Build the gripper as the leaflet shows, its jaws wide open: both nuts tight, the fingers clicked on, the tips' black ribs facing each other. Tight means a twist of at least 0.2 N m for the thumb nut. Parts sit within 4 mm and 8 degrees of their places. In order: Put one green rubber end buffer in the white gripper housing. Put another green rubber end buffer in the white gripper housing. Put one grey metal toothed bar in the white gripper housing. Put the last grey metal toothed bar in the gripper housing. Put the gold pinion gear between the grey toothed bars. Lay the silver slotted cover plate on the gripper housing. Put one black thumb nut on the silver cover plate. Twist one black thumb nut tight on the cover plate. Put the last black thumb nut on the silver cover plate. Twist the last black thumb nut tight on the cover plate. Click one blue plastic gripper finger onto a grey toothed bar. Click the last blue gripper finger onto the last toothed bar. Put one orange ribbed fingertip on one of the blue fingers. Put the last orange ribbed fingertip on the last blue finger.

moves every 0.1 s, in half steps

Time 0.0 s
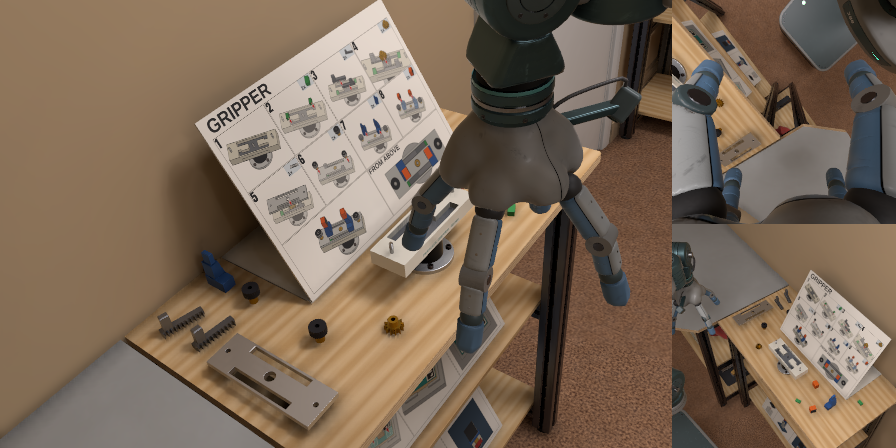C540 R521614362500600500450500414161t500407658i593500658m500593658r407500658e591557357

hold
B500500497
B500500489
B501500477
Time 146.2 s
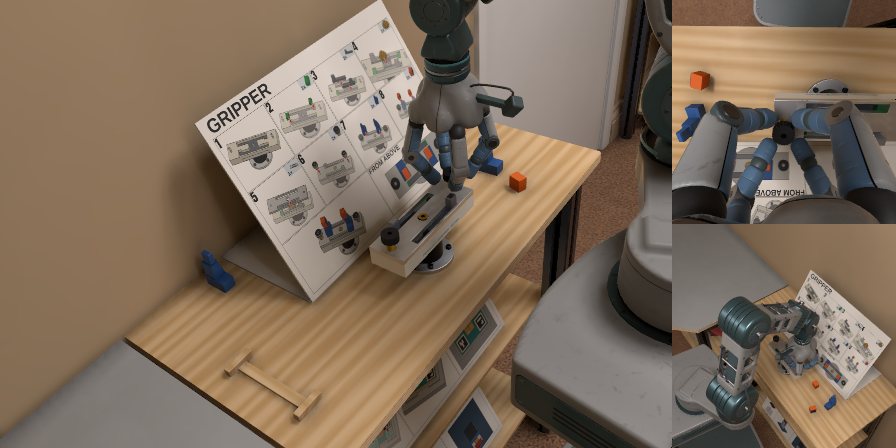C540 R519657456500600500402500480031t500475658i525500657m500525657r475500657e569547429

R500500500501388498500
R500502500501388498500
R500500500500388500500
R500500500500388500500
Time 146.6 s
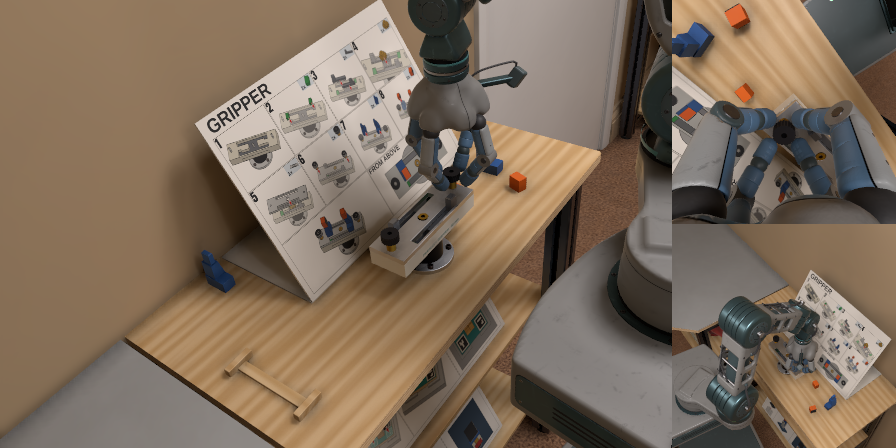C540 R519657456500600500448500415031t500475658i525500657m500525657r475500657e568547429

R501500498502388501500
R501500498500388500500
R500500500500388500500e506506500
R499500502500386500500t500506500i495500500m500495500r505500500
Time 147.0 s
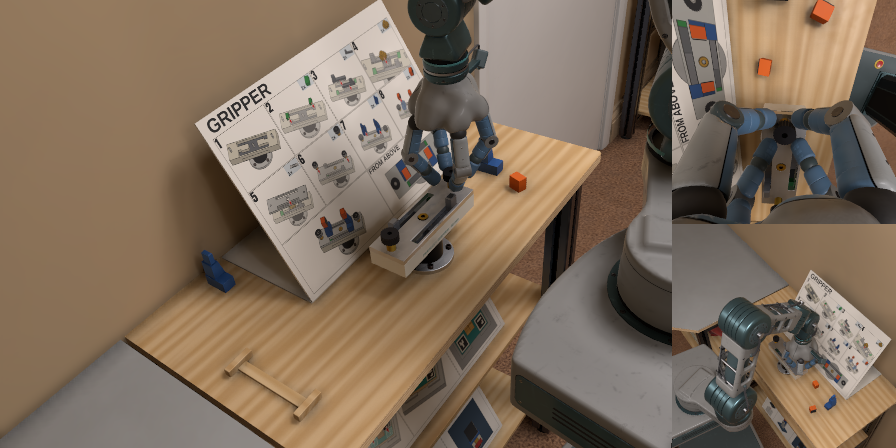C540 R519657456500600500526500404031t500475658i525500657m500525657r475500657e569547429

R502500501500386500500
R500498500500412500500t500506500m500495500
R500500500500456500500t500501499i495500500m500495500r505500500
Rt500504498i496500498m500496498r504500498
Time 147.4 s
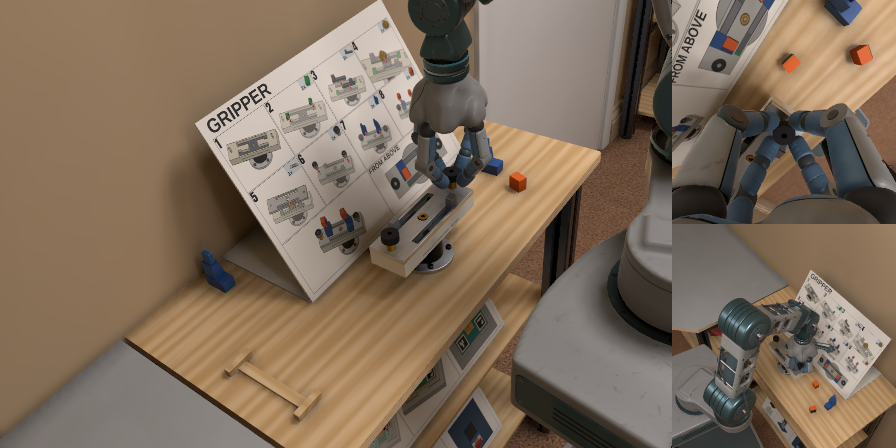C540 R519657456500600500570500429022t500479658i521500658m500520658r480500658e569548429

Rt500508496i491500495m500490495r509500495
Rt500512495i486500492m500486492r514500492
R500500500499508502500t500511495i485500493m500485493r514500493
R500498500500550500500i486500493
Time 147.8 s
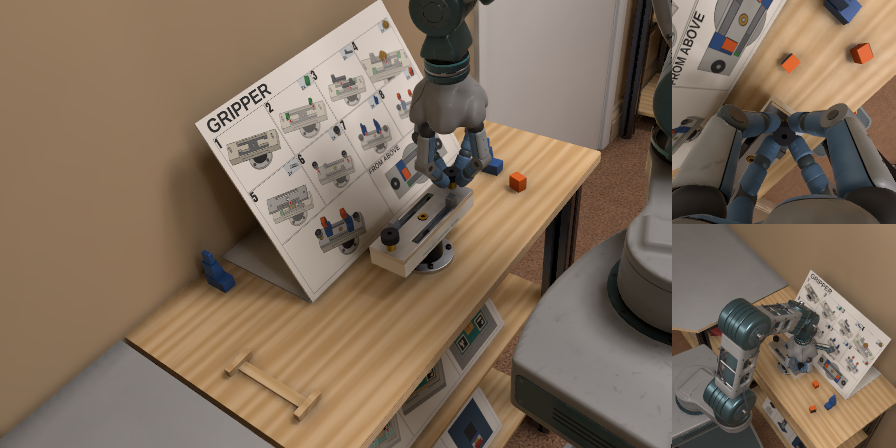C540 R519657456500600500566500425020t500481657i519500657m500519657r481500657e569548429

R500498500500594500500
R500498500500616500500
R500498500500620500500m500486492
R498498499500622500500
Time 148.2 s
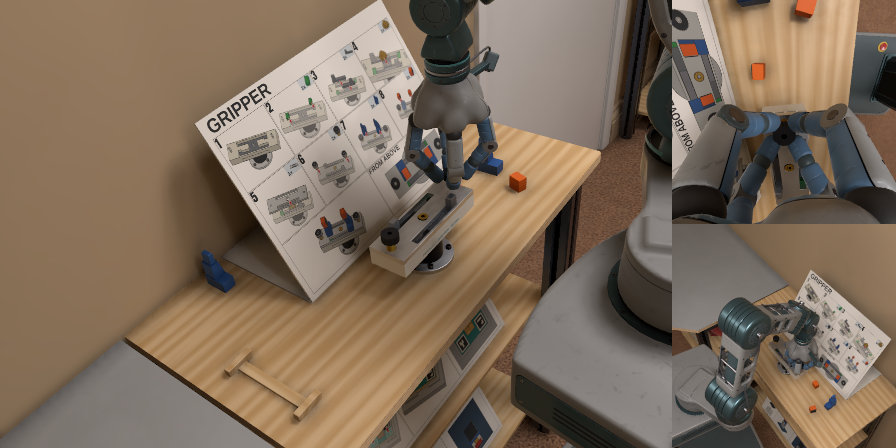C540 R519657456500600500489500401020t500481657i519500657m500519657r481500657e569547429

R498498499500622500500
R500498500500622500500
R500498500500622500500e502504501
R498498499500622500500
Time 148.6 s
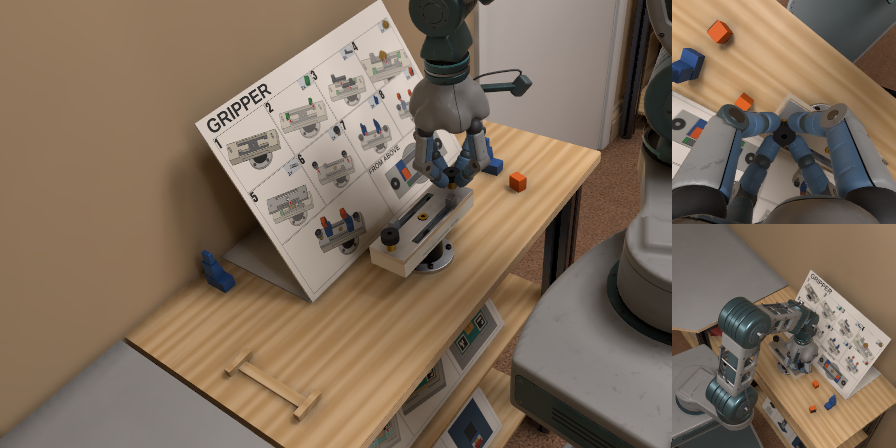C540 R519657456500600500416500446020t500481657i519500657m500519657r481500657e569547429

R500498500500622500500
R498500499498622499500
R498498499500622500500
R500498500500622500500
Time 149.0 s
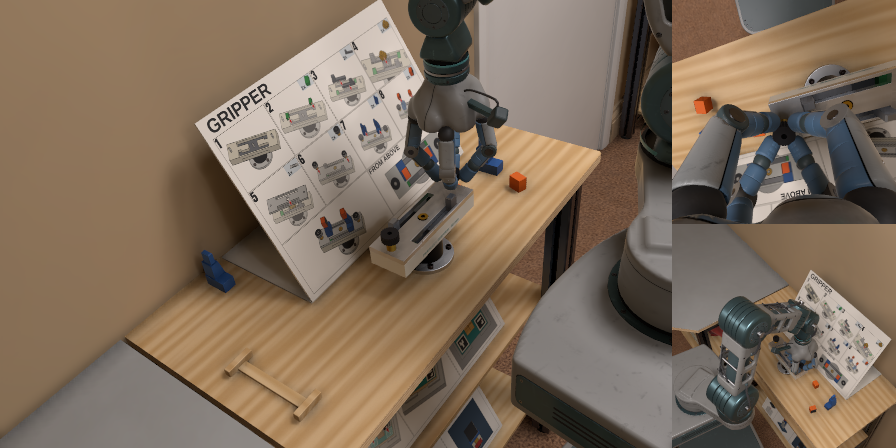C540 R519657456501600500405500531020t500481657i519500657m500519657r481500657e568547429

R500498500500622500500
R500498500499620502500
R500498500499620502500e504502501
R498498499500622500500
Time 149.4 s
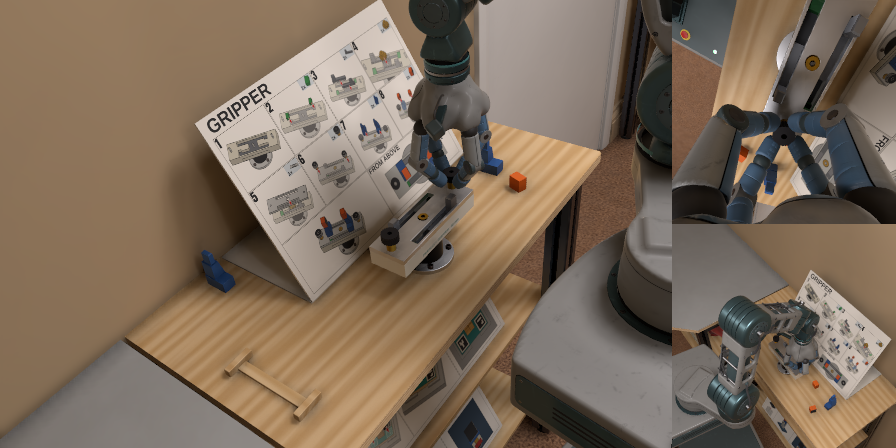C540 R519657456500600500463500593020t500481657i519500657m500519657r481500657e568547429

R498498499500622500500
R498500499500622500500
R500498500500622500500
R500498500500622500500
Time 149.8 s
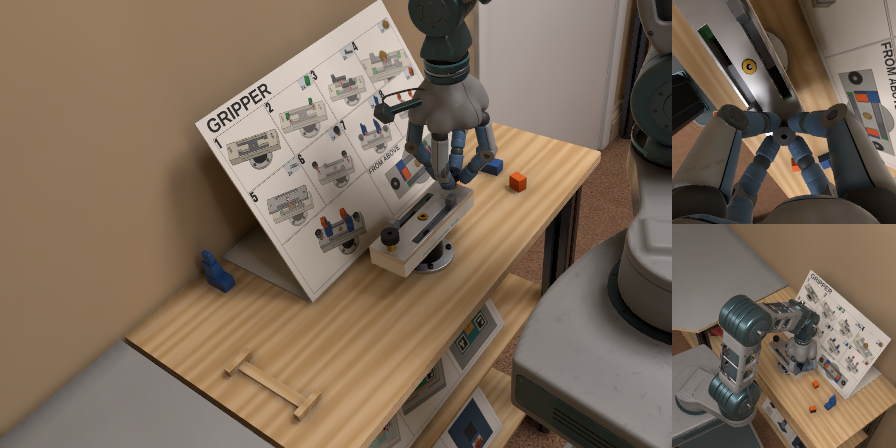C540 R519657456500600499549500587020t500481657i519500657m500520657r481500657e568546429

R500500500502622501500
R500498500502622501500e504502499
R500498500500622500500t500508496i490500495m500489495r510500495
R500498500500620500500t500502499i497500499m500496499r504500499
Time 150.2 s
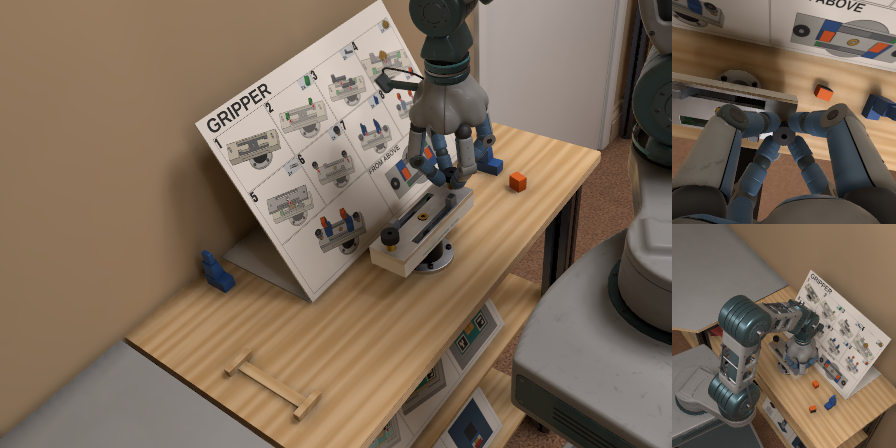C540 R519657456500600500598500518020t500481657i520500657m500520657r481500657e568546429

R500500500500612500500t500499500i501500500m500501500r499500500
R500500500500572500500t500497500i503500500m500503500r497500500
R500500500500528500500t500496500i504500500m500504500r496500500
R500500500500506500500
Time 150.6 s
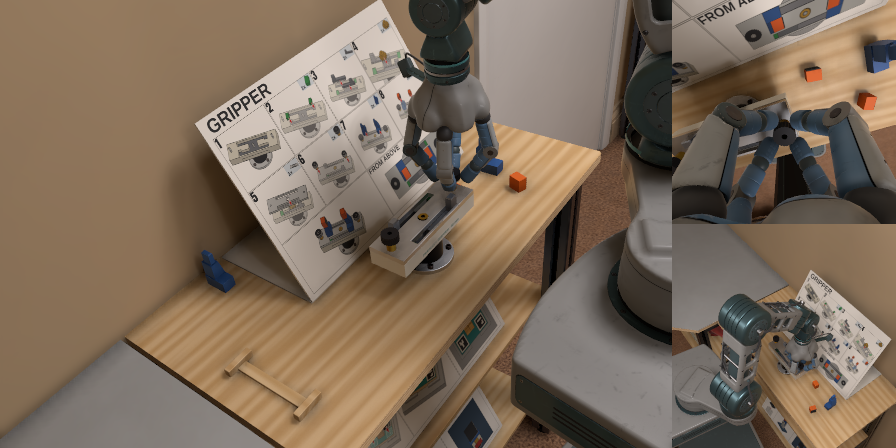C540 R519657456500600500597500475027t500477657i523500657m500523657r477500657e567546429

Rt500497500i501500500m500501500r499500500
Ri501500500r499500500
R500500500500474500500m500501500r499500500
R500500500500432500500
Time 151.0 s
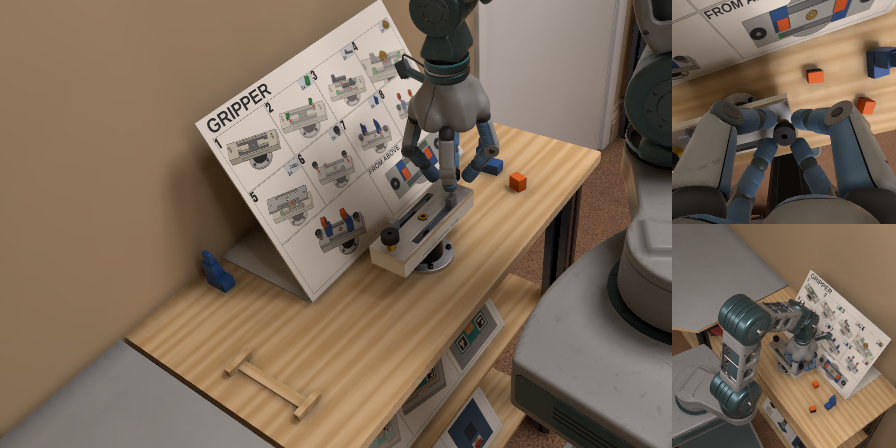C540 R519657456500600500599500488030t500475657i524500657m500524657r476500657e567546429

R500500500500400500500
R500500500500388500500
R500500500500386500500
R501498498500386500500
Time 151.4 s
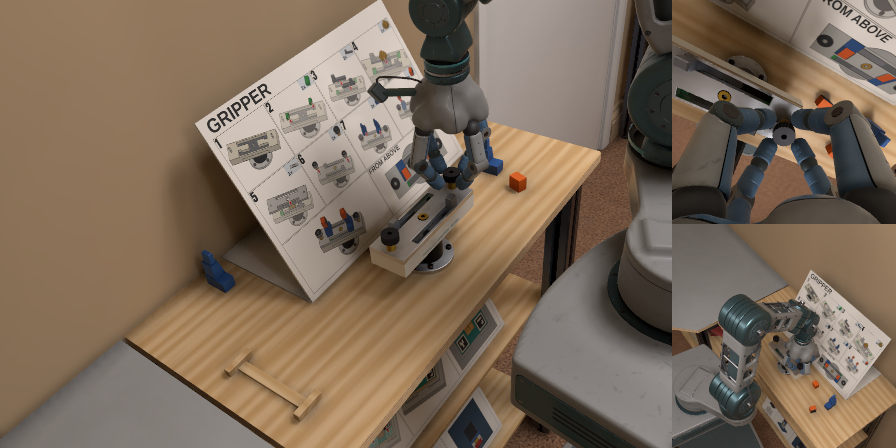C540 R519657456500600500578500563031t500475657i524500657m500525657r475500657e567546429

R501498498500388500500
R500500500500388500500
R499500502500388500500
R500500500500386500500
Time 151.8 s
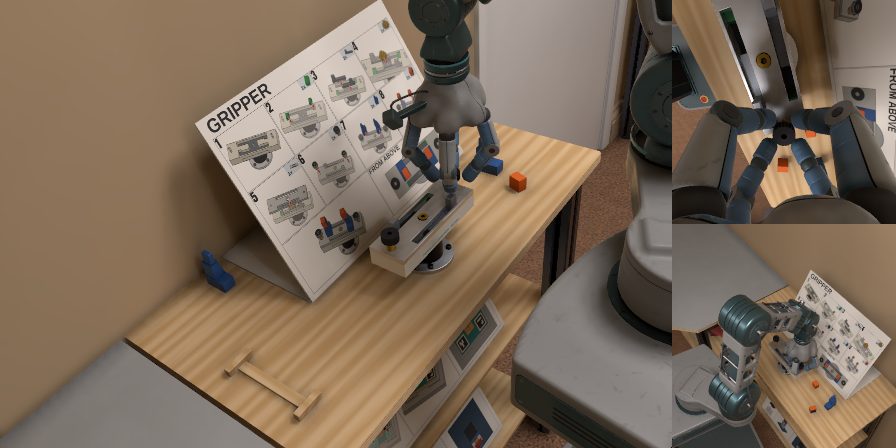C540 R519657456500600500507500600031t500475657i524500657m500525657r475500657e568546429

R500500500500386500500
R500500500500388500500
R500500500500388500500e506506502
R500500500500388500500
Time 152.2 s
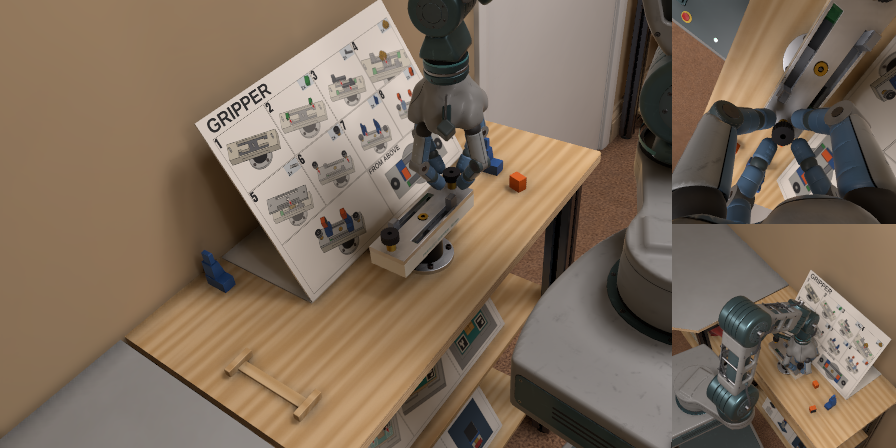C540 R519657456500600500440500580031t500475657i524500657m500525657r475500657e568547429

R502500501500388500500
R498500499500386500500
R498500499500386500500
R500500500500388500500
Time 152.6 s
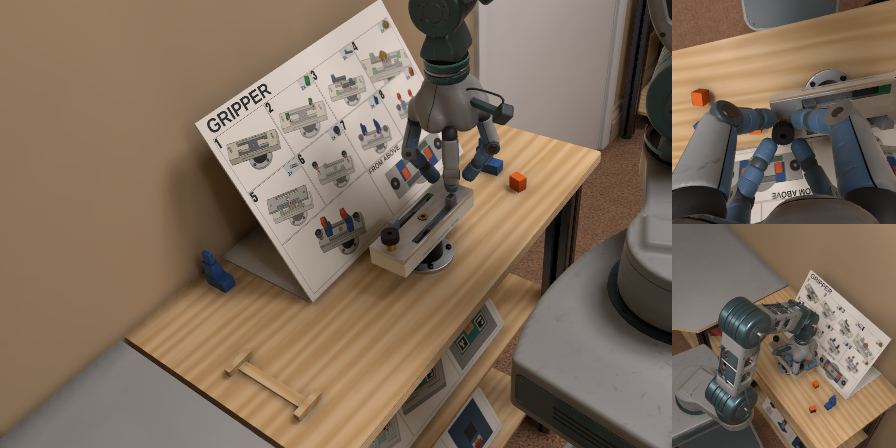C540 R519657456500600500400500500031t500475657i524500657m500525657r475500657e569547429

R500500500500388500500
R500500500500388500500
R500500500500388500500
R500500500502386501500
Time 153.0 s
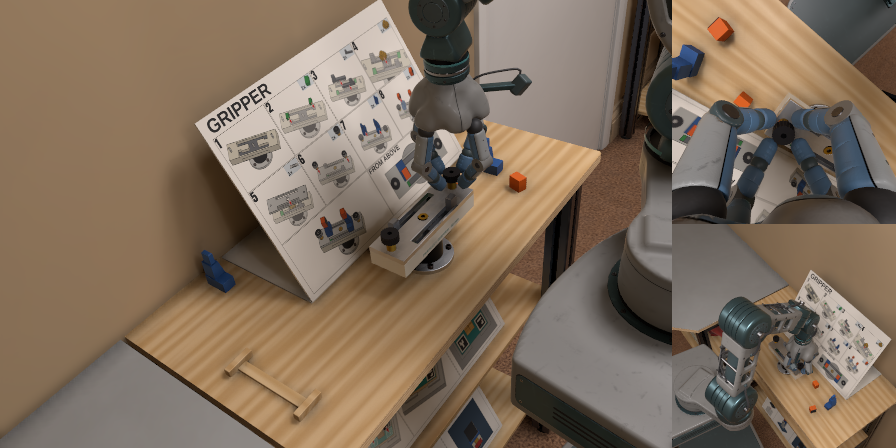C540 R519657456500600500431500427031t500475657i524500657m500525657r475500657e568547429

R500500500502386501500
R500500500500388500500
R500500500500388500500
R500500500500388500500
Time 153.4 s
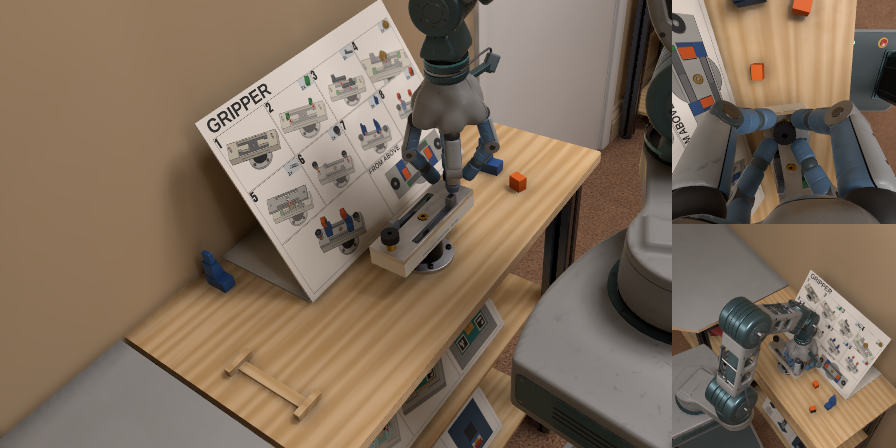C540 R519657456500600500507500400031t500475657i524500657m500525657r475500657e568547429

R501498498502388501500t500505500i496500500m500495500r505500500e509506496
R500500500500386500500
R502500501500410500500t500505500m500495500
R499500502500456500500t500501500i496500500m500495500r505500500
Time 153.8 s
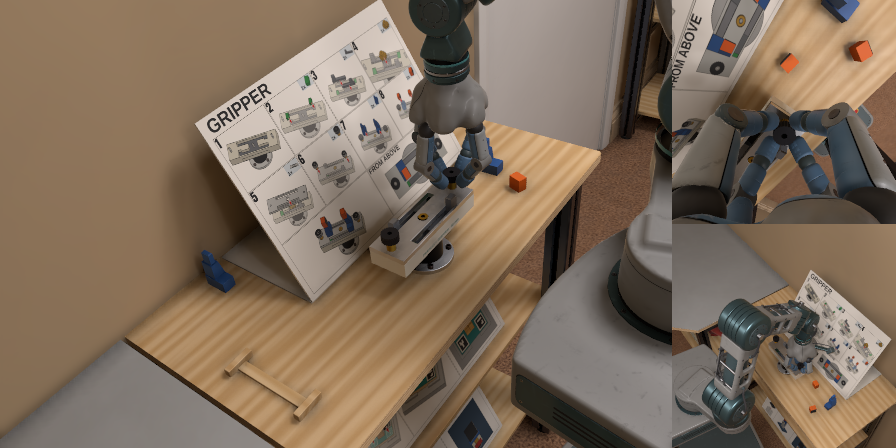C540 R519657456500600500569500428023t500479658i522500657m500521658r479500658e569548429

Rt500501499i499500499m500498499r501500499
Rt500505498i493500497m500492496r507500497
R500500500500500500500t500509496i488500494m500487494r512500494
Rt500510495i485500492m500485492r515500492
Ri485500493r514500493
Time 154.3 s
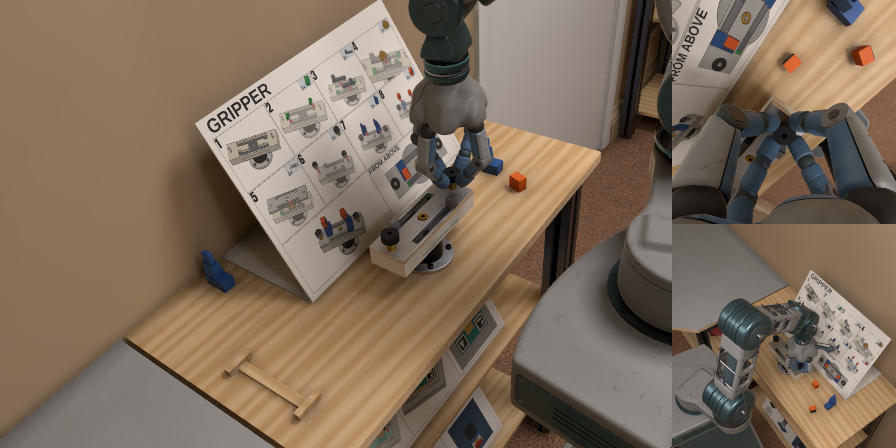C540 R519657456500600500571500429020t500481657i520500657m500520657r481500657e569548429

R500500500500508500500
R500498500500550500500
R500498500500594500500
R500498500500616500500
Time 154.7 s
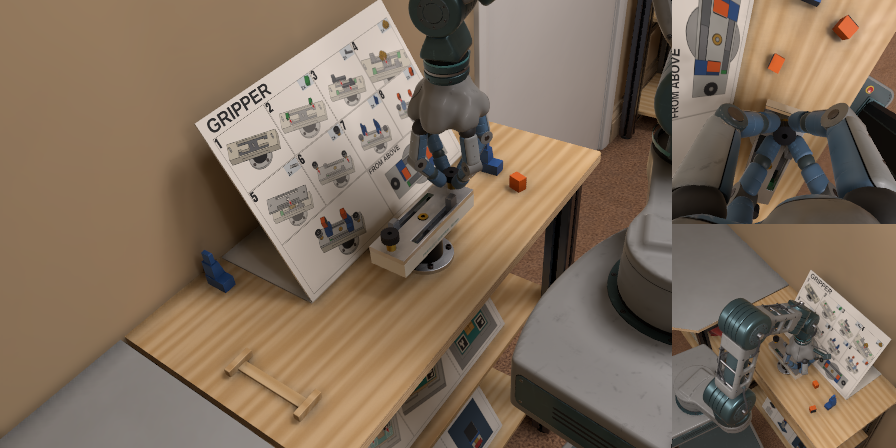C540 R519657456500600500533500405020t500481657i520500657m500520657r481500657e569548429

R500498500500622500500
R501498498500622500500
R501498498500622500500
R501498498500622500500
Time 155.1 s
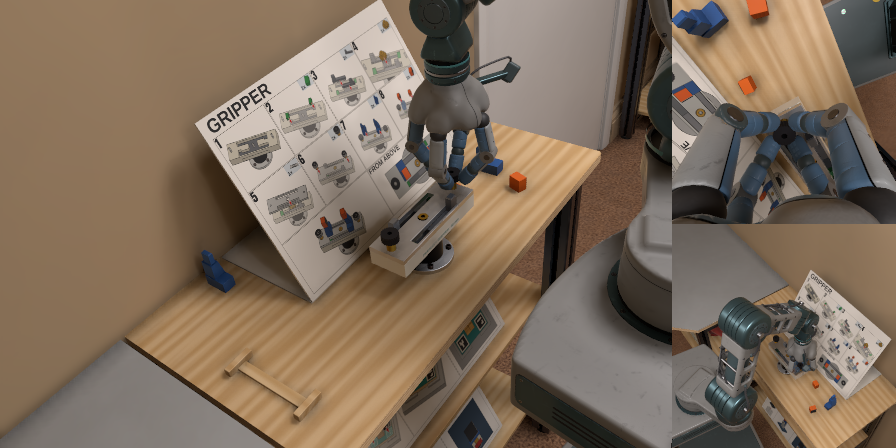C540 R519657456500600500447500415020t500481657i520500657m500519657r481500657e569547429

R501500498500622500500
R501500498500622500500
R501498498498622499500e504504501
R501498498498620499500
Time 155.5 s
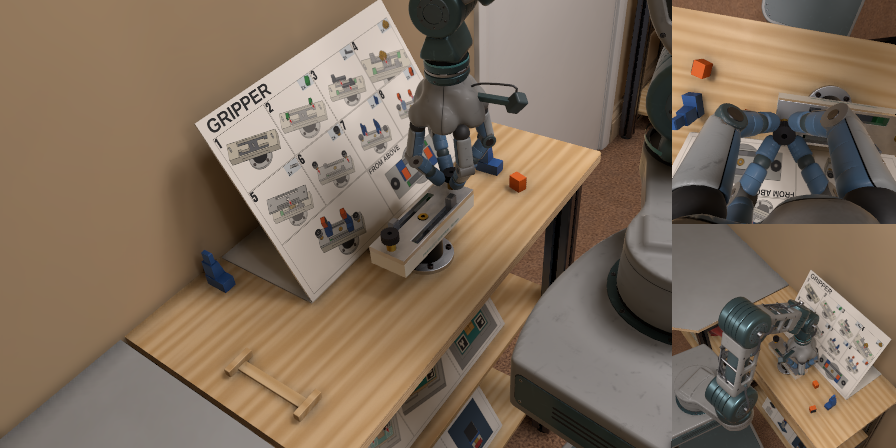C540 R519657456500600500403500476020t500481657i520500657m500519657r481500657e569547429

R501498498500620500500
R499500498500622500500
R499498498500622500500
R498498499499622502500
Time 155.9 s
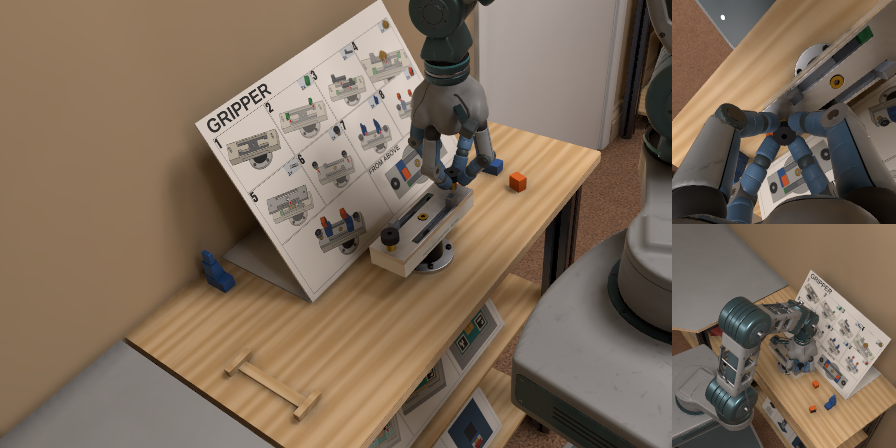C540 R519657456500600500427500568020t500481657i520500657m500520657r481500657e568547429

R498500499499622502500
R498498499500622500500
R498498499500622500500
R498500499500622500500
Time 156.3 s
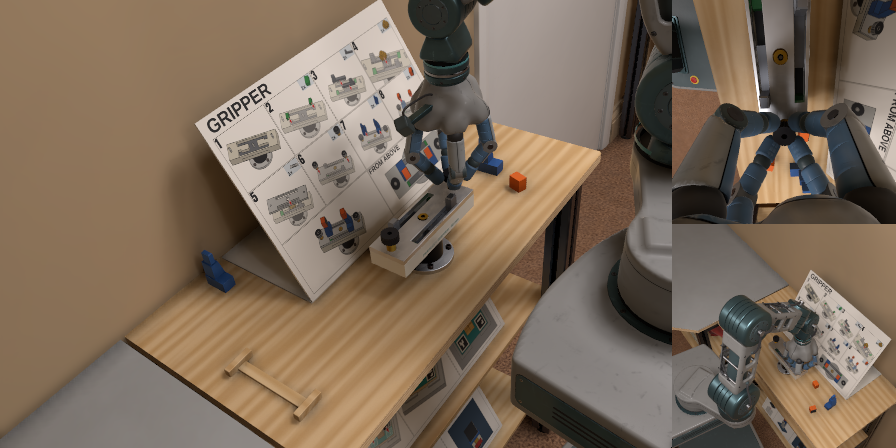C540 R519658456501600500506500600020t500481656i520500657m500520657r481500657e568546429

R500500500499620502500
R498498499499620502500e504502499
R498498499500622500500
R500500500500622500500
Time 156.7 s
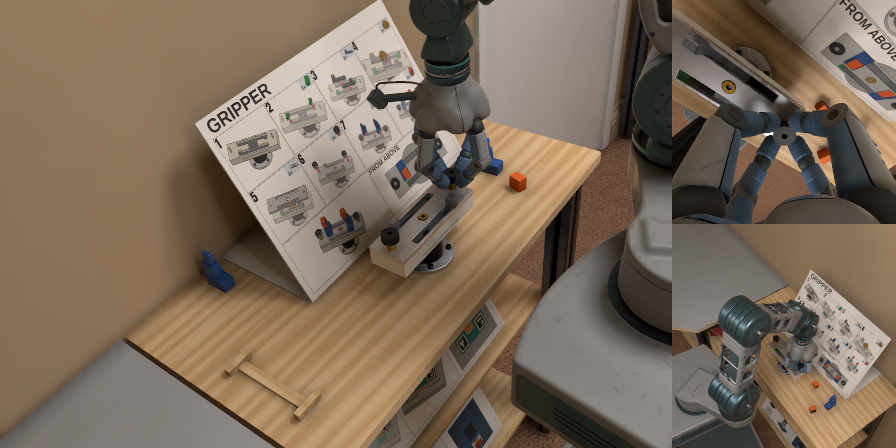C540 R519658456500600500581500559020t500481656i520500657m500520657r481500657e568546429

R500500500500622500500t500506498i489500495m501489495r511500495
R500498500500622500500t500502499i496500498m500496498r504500498
R500500500500614500500t500499500i501500500m500501500r499500500
R500500500500574500500t500497500i503500500m500503500r497500500
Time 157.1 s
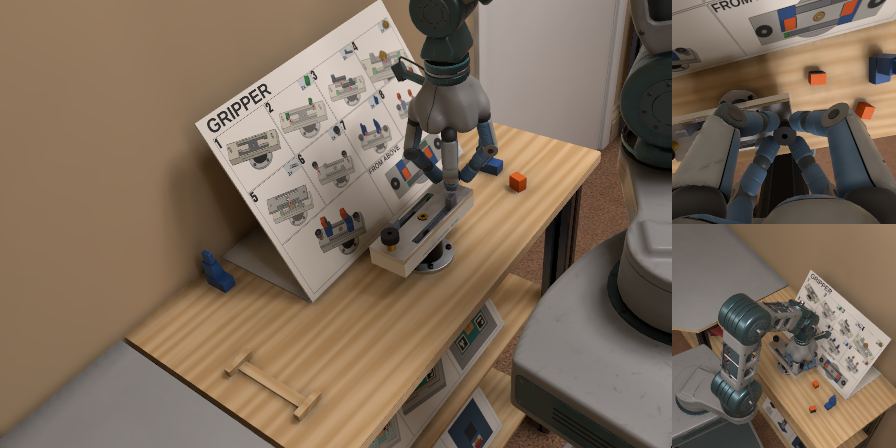C540 R519658456500600500598500480023t500480657i522500657m500521657r480500657e567546429

Rm500503500r497500500
hold
Rt500499500i501500500r497500500
Rt500498500i501500500m500501500
R500500500500476500500i502500500m500501500
